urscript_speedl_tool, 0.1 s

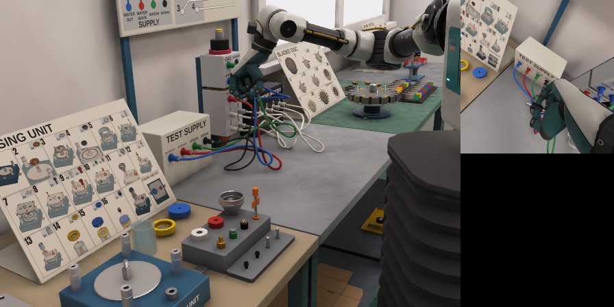R 37 318 1296, 13 95 -30, -86 25 44, 2, tips 18 35 106, 18 58 108, 7 46 63, -10 43 56, -22 42 50. Base. Camera 548, -1 34 94, 100 4 0

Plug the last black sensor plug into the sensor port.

speedl(in_tool([-0.061, 0.038, -0.084, -0.17, 0.38, 1.20]), a=5)
rq_move(255)
set_thumb([0.000, 0.000, 0.000])
set_index([0.000, 0.000, 0.000])
set_middle([0.000, 0.000, 0.000])
set_ring([0.000, 0.000, 0.000])
set_little([0.000, 0.000, 0.000])
set_base([0.000, 0.000, 0.00])
